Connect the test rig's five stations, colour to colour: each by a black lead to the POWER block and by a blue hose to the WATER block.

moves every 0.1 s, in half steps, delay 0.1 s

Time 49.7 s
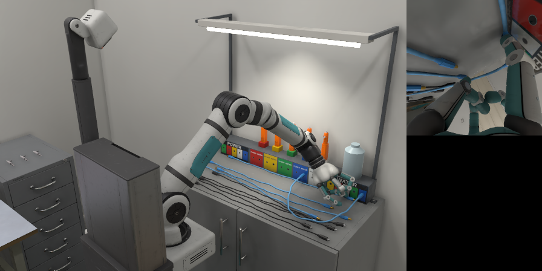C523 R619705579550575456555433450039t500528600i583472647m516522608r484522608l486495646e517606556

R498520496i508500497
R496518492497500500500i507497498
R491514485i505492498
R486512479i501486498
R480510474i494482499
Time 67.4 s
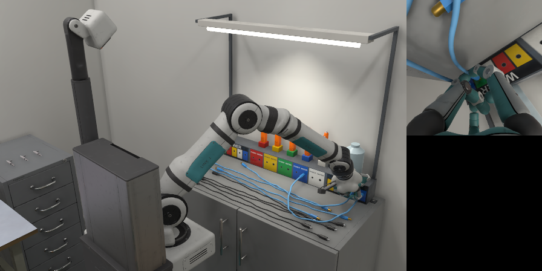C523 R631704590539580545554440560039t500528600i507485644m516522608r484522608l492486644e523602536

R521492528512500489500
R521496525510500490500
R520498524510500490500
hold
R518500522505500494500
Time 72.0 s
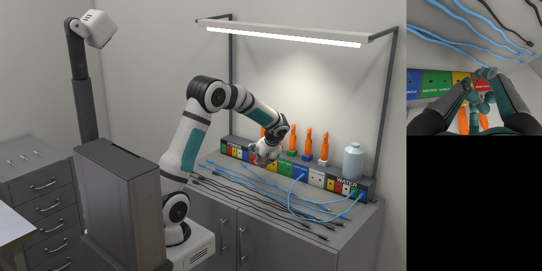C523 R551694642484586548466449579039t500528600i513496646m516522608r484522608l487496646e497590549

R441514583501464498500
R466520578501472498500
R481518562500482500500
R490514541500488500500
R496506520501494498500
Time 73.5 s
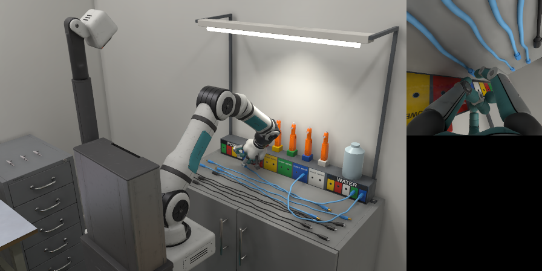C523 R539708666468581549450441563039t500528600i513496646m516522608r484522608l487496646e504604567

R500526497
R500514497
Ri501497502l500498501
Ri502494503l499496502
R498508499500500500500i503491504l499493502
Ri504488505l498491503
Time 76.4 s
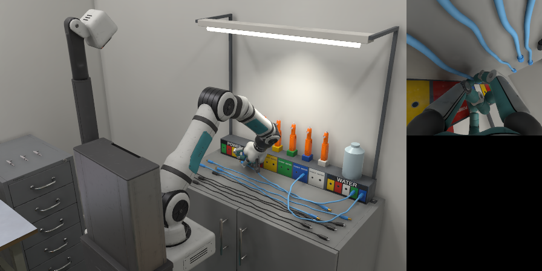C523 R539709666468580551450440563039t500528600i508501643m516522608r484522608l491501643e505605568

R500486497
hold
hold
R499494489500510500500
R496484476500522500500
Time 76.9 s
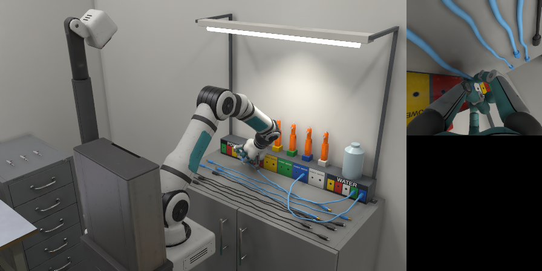C523 R539706666468580551451440563039t500528600i508501643m516522608r484522608l491501643e504604567

R493474464500530500500
R493472458499538502500
R501476454499542502500
R509482454499544502500
R521490455499546502500
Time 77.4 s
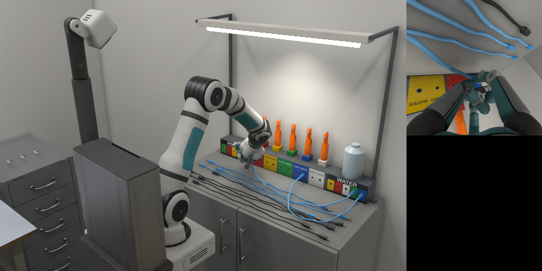C523 R539700655486580558476440576039t500528600i508501643m516522608r484522608l491501643e495592556

R530496457499546502500
R534500455499544502500
R535502456502544501500
R535502456502546501500
R535502456499546502500
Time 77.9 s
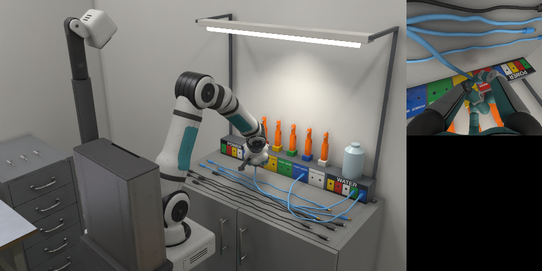C523 R548699643511580560512440579039t500528600i508501643m516522608r484522608l491501643e489586547

R537502458499544502500
R535504459500542500500
R529504470500534500500
R525506479500526500500
R524508483500522500500
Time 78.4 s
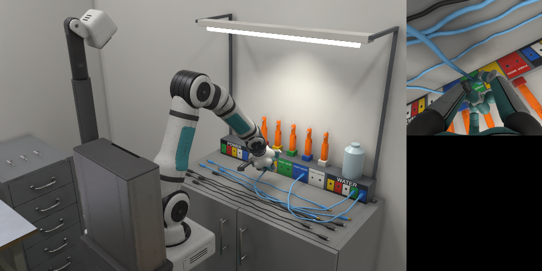C523 R558699633531580551540440569039t500528600i508501643m516522608r484522608l491501643e486584543

R525510484500520500500
R538518495500518500500
R552526506500516500500
R547528509500512500500
R534520509500508500500
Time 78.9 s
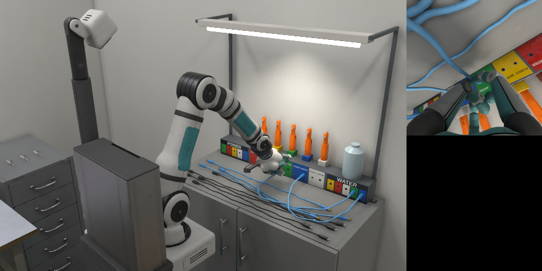C523 R569703632539580545552440561039t500528600i508501643m516522608r484522608l491501643e490587547

R517510504
R506504499
hold
hold
hold
R502500504
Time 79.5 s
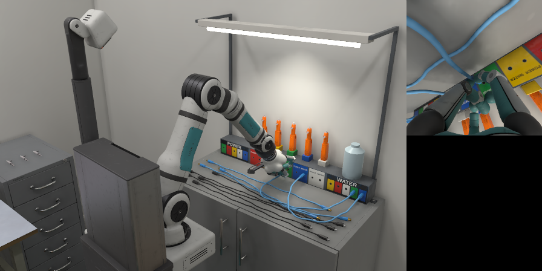C523 R572705633540580544553440560039t500528600i508501643m516522608r484522608l491501643e494589550

R506498512499500502500
R506500512
R505500507
R505500504
R505500504
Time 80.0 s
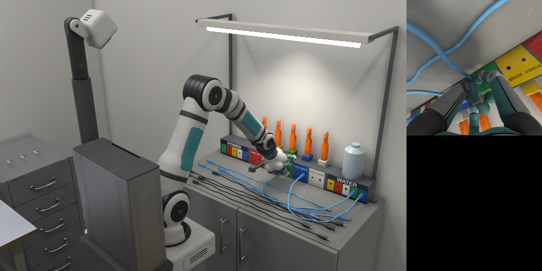C523 R573705636540581544554441560039t500528600i508501643m516522608r484522608l491501643e495590551

R506500502
R506498502
hold
hold
hold
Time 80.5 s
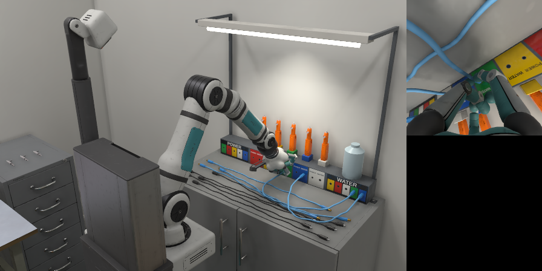C523 R574705637540581544554441560039t500528600i508500643m516522608r484522608l491499643e495590552

hold
R506500505
R509498508
R511496509
R512496510
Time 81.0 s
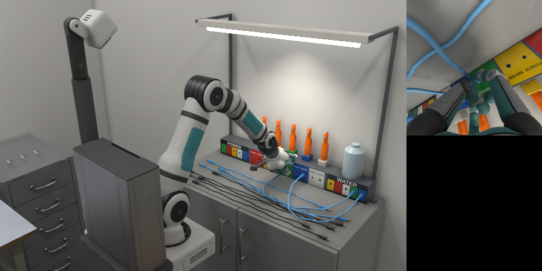C523 R575704637539581544554441560039t500528600i508497643m516522608r484522608l492496643e496591552

R513496513
R513496513
R514494514
R516494515i481508486l519509485
R519494518l519509485
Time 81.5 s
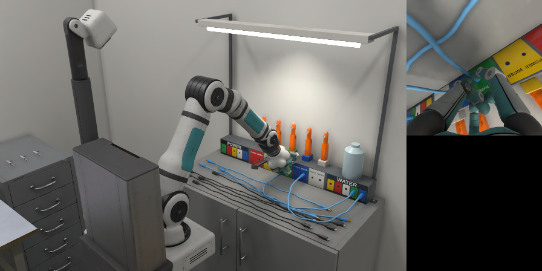C523 R576704639539581543554442561039t500528600i508493644m516522608r484522608l492492643e496591553

R519494521
R519494521504500498500
R521496522
R522494523
R524494524
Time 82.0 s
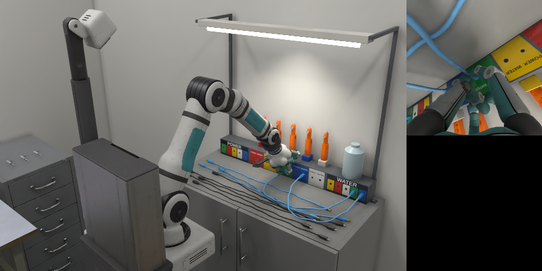C523 R578703640538582543555443561039t500528600i508488644m516522608r484522608l491487644e498592554

hold
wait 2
R518498519
hold
R510504510
R500510500
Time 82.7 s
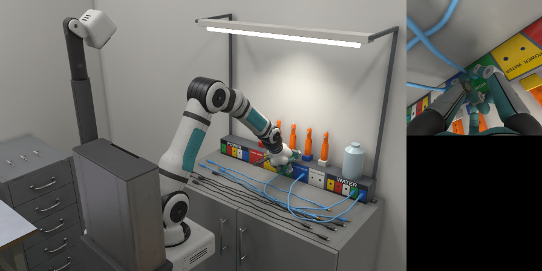C523 R578703640538582543555442561039t500528600i508487644m516522608r484522608l491487644e498592554

R492514494
R490514490
R493510492
hold
hold
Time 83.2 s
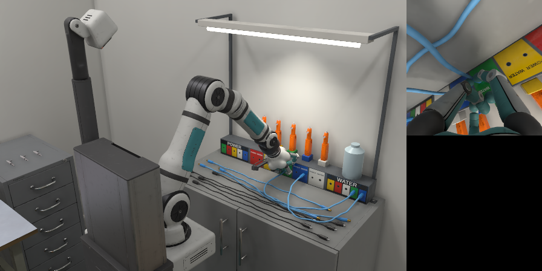C523 R576705638539581544554441560039t500528600i508500643m516522608r484522608l491499643e497591553

hold
Ri511496501l489496500
Ri511496500
Rl489496500
Ri508497502l493497503
Ri500499503l501499504
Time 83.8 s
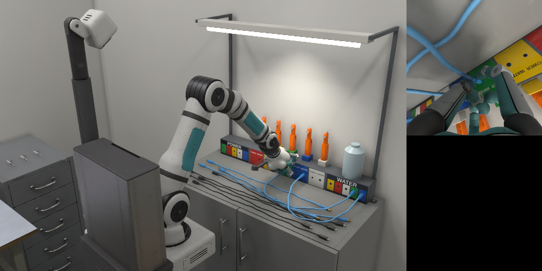C523 R576705638539580544554441560039t500528600i517496642m516522608r484522608l481496642e497591553

Ri496500503l506501502
Rl506501502
Ri496500501
Rl502500501
hold
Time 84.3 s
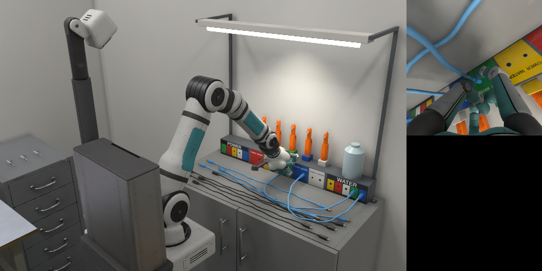C523 R576705638540580544554441560039t500528600i514496646m516522608r484522608l486496646e497591553

hold
R493480492495500503500
R488458480491504508500
R488454457491518511500
R492464437488532511500
R504478431490546510500
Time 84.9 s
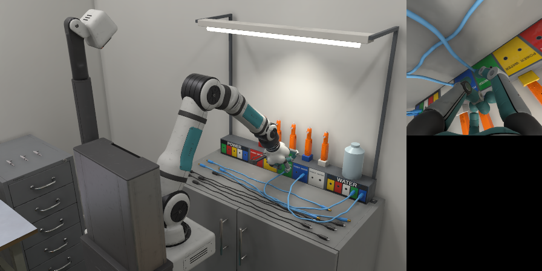C523 R574698633538584538560446559039t500528600i514496646m516522608r484522608l486496646e493588549

R520492434495554506500
R531502440497558503500
R534506445500560500500
R536510449498560499500
R537510450498558499500
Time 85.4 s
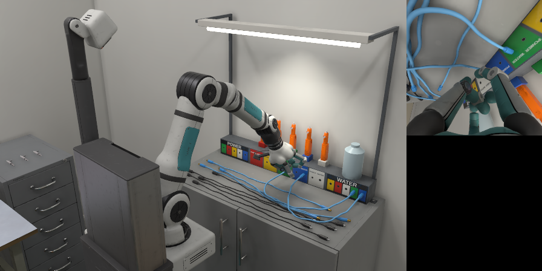C523 R580695615546588513585452524039t500528600i514496646m516522608r484522608l486496646e491586546

R539510449500558497500
R537510448500558497500
R536510449500558497500
R536510449500558500500
R539510449500558500500
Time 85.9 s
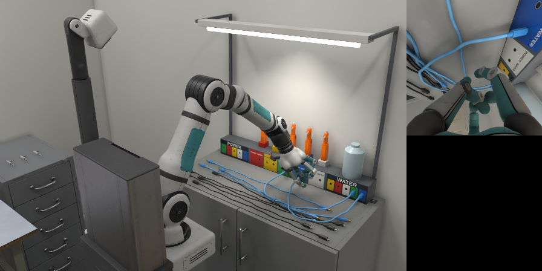C523 R590698601547587486584451476039t500528600i514496646m516522608r484522608l486496646e497590550

R537510450498556499500
R534508455497550497500
R527508463498542499500
R520506472498532499500
R514504480498522499500
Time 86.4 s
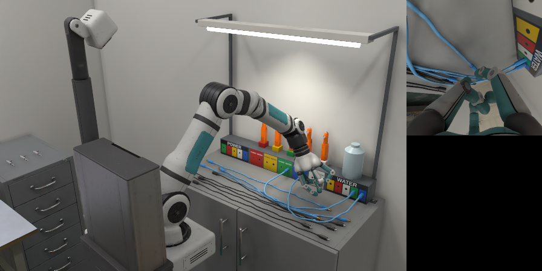C523 R600700587535587465562451439039t500528600i514496646m516522608r484522608l486496646e508598553

R507502488500512500500
hold
hold
hold
hold
R500524497501496498500
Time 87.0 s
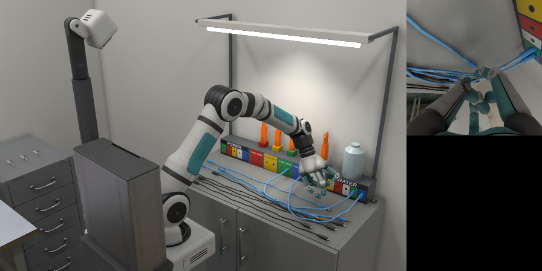C523 R602700584531587461555450433039t500528600i514496646m516522608r484522608l486496646e510600554

R501544496501494498500
R501548496500494500500
R501542496
R500534497
R498524499
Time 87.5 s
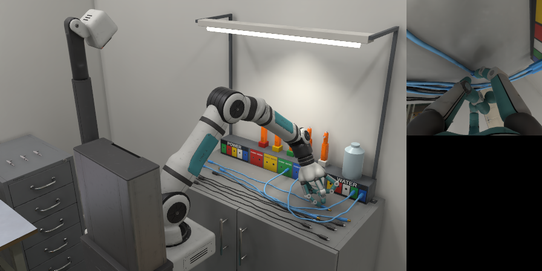C523 R602711584532587462557450435039t500528600i514496646m516522608r484522608l486496646e513603556

R498512499
Ri501497502l500497501
Ri501495503l500494502
Ri502493504l500491503
Ri489498498l511497498
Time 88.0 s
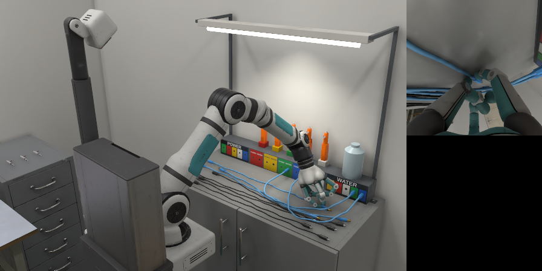C523 R602712584533587463557450435039t500528600i512498646m516522608r484522608l487498646e513603556

Ri477504484l523503484
Ri479504484l520504485
Ri484502488l516502488
Ri485499490l514499491
R500504497i485499491
hold
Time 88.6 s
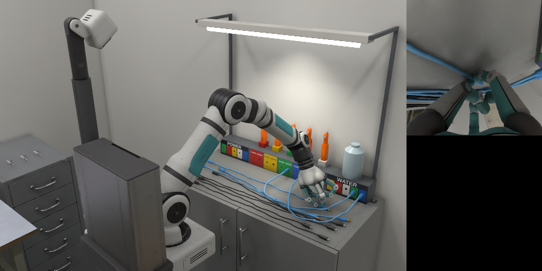C523 R602713584533587462557450435039t500528600i508500644m516522608r484522608l491500644e513603556

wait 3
R500482497500498500500
R500464497500496500500
R500460500500482500500
R499470502500468500500
R497478503500460500500
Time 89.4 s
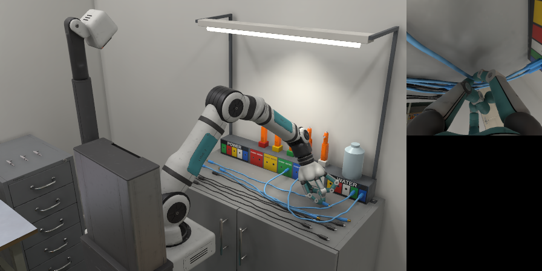C523 R602707584535587465561450438039t500528600i508499644m516522608r484522608l491498644e511600554

R499484504500456500500
R499488504500454500500
R499490504500454500500
R499496504500456500500
R499500504502456501500
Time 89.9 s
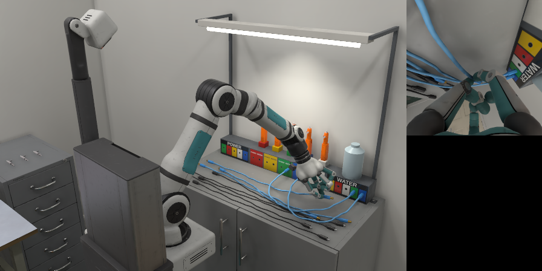C523 R602702586547587482581450469039t500528600i508499644m516522608r484522608l491498644e504593547

R498500506502454501500
R498500506501454498500
R499502507501456498500
R499502507500456500500
R499502504500456500500
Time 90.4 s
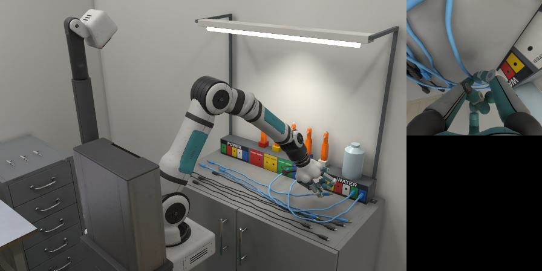C523 R602702589550587505586450509039t500528600i508499644m516522608r484522608l491498644e500589541

R498504506502458501500
R499502507500460500500
R501500506500462500500
R499502504500462500500
R501502508500462500500
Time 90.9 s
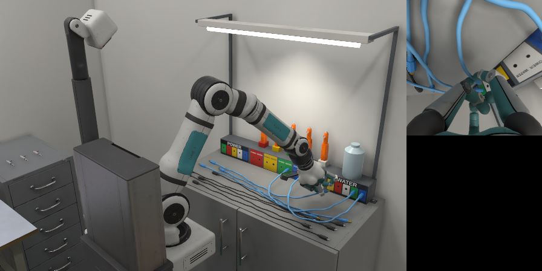C523 R602702591545587522578450538039t500528600i508499644m516522608r484522608l491498644e501588538

R504504511500462500500
R512508523500466500500
R522512536500470500500
R527512537500478500500
R523510529500488500500
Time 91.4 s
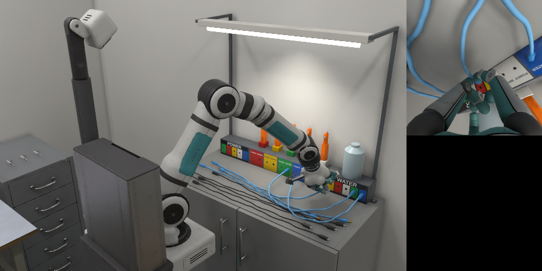C523 R605704598534587536560450563039t500528600i508499644m516522608r484522608l491498644e509593540

R512506517
hold
hold
hold
R505500504504498498500
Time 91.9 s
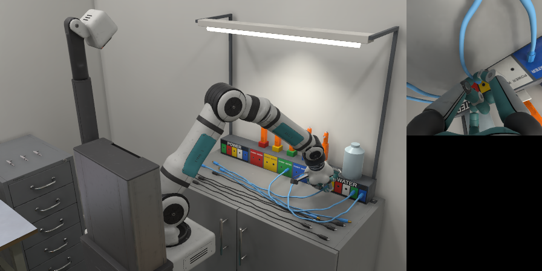C523 R608705602533587537558450565039t500528600i508499644m516522608r484522608l491498644e511594541

R510498510507498495500
R508500509
R505502507
R505502504
R505500504
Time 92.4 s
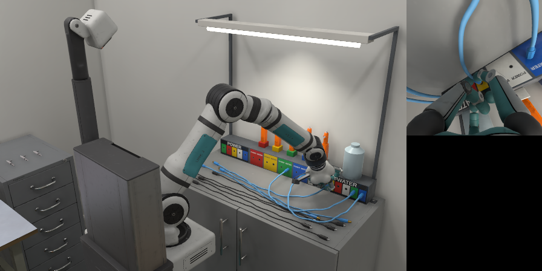C523 R610705604535585539557447564039t500528600i508499644m516522608r484522608l491498644e512595542

R505498504
R506498502
R506498502
hold
hold
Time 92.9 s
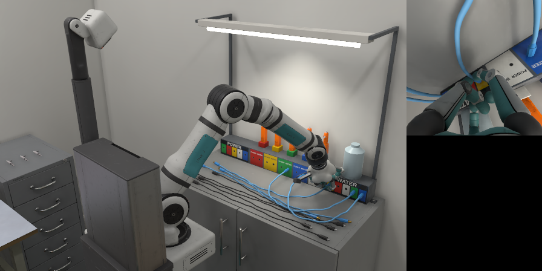C523 R611704605535585539556448564039t500528600i508497644m516522608r484522608l491496644e512596542

R502500504505500497500
R507498508508500493500
R509496508509500492500
R511496509509500492500
R512496510
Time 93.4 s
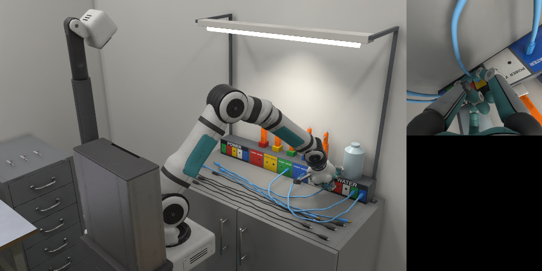C523 R612703606538582544554442561039t500528600i508494645m516522608r484522608l491493644e512596542

R512498510503502497500
R516496513
R516496515
R516496515504500495500
R517496517506500492500
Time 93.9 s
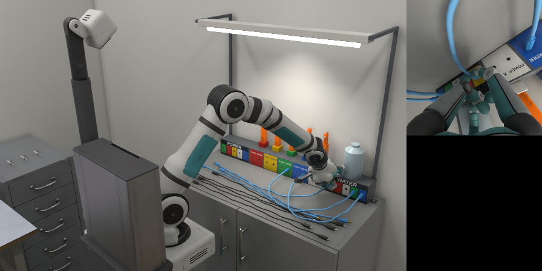C523 R613702607539581545554441560039t500528600i508488645m516522608r484522608l492488645e513596542

R519496518509500492500
R519496521510500490500
R518496519510500490500
R519496521510500490500
R519498521
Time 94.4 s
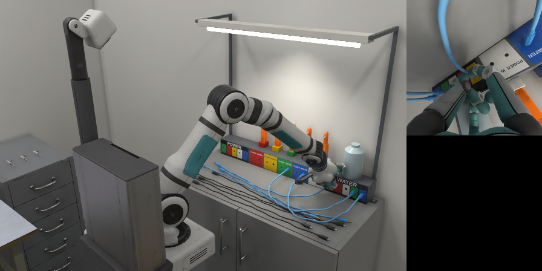C523 R615701608543575550550434556039t500528600i507483645m516522608r484522608l491482645e513596542

R518500519505502494500
R518500519
hold
hold
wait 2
R511506512
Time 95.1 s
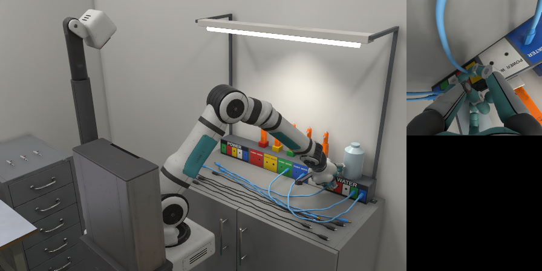C523 R615701608544574550550433555039t500528600i507483645m516522608r484522608l491482645e513596542

R502512501
R495516493
R492514491
R494510495503500497500
R498506499i486502491l515501491
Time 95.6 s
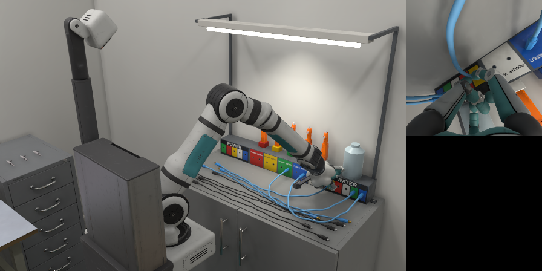C523 R613704606545573551549432555039t500528600i507495644m516522608r484522608l491495644e512595541

hold
hold
Ri511497500l489497500
hold
Ri511497500l489497500
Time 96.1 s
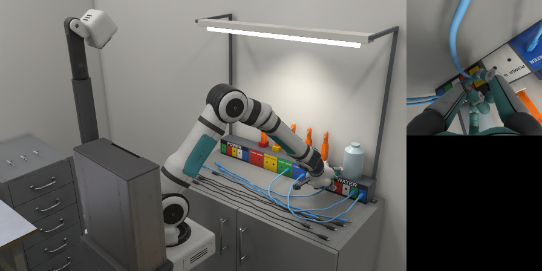C523 R613704606546572551548431554039t500528600i510496643m516522608r484522608l488495643e512595541

Ri506498501l494499501
Ri499501502l502501502
Ri496502502l505502502
Ri496502502l506502502
hold
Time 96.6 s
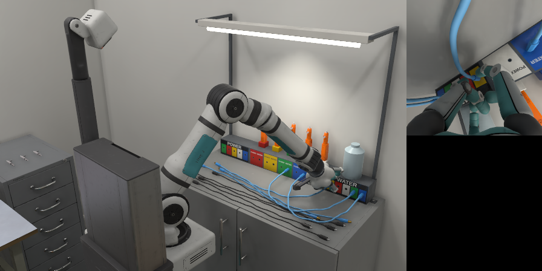C523 R613704606546572551548431554039t500528600i517494645m516522608r484522608l482494646e512595541

Ri498501501
hold
hold
R495490496497500503500
R492480494494500508500
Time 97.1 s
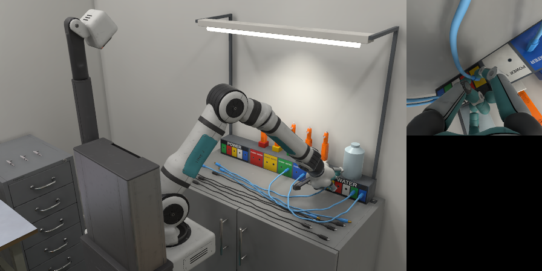C523 R613704606546573551548431554039t500528600i514496647m516522608r484522608l486495646e512595541

R492476494491498508500
R487476494491498508500
R460474499486490511500
R428474506479480516500
R406478521479472514500
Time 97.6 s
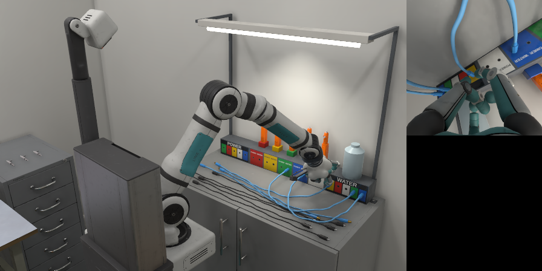C523 R605697605536582545551442564039t500528600i513496647m516522608r484522608l486495646e507592539

R390488540483466512500
R389496557489462507500
R396504568495458503500
R400508573499458502500
R398508575502458501500
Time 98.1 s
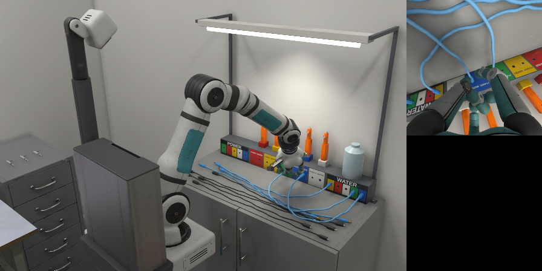C523 R576695620515589543528454584039t500528600i513496647m516522608r484522608l486495646e497587541

R398506575502460501500
R401506575502460501500
R400508573499458502500
R400506573499458502500
R401506575502460501500
